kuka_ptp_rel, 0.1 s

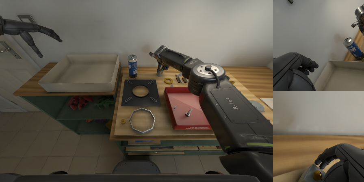R joints 90 11 -104 37 68 -69 87, 739 -189 70, 8 12 -99, 64 -77 -5, 49, tips 12 9 105, 20 71 106, 5 70 105, -8 34 55, -18 33 50. L joints 145 76 -121 94 118 -59 -16, 522 362 338, 26 -16 -95, -81 50 -31, 81, tips 13 10 103, 18 -89 104, 3 -90 105, -11 -90 102, -24 -88 86. Torso joints 680. Base. Head 0 48. Camera 133 2 498, 67 0 -74, 0 -100 0

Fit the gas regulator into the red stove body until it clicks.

R: GRIP(39.3)
